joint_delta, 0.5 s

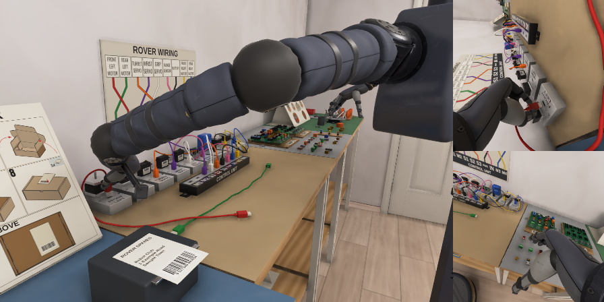R joints 87 82 -92 117 99 -46 13, 466 -275 174, -13 31 -94, 92 39 0, 96, tips 15 -12 123, 21 106 124, 4 106 125, -13 107 122, -28 104 102. L joints 122 104 -144 73 158 -39 -152, 436 672 66, 66 36 -65, -48 88 0, 4, tips 16 -33 125, 16 -60 126, 6 -45 63, -10 -43 57, -21 -41 52. Torso joints 697. Base. Camera -299 826 335, 80 -54 -25, -55 -83 2

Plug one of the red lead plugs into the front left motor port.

R499486502496497500504500r500500500 L497488493502517507492496t500494498i501506498m500500501r500500500l500500500 B500500514
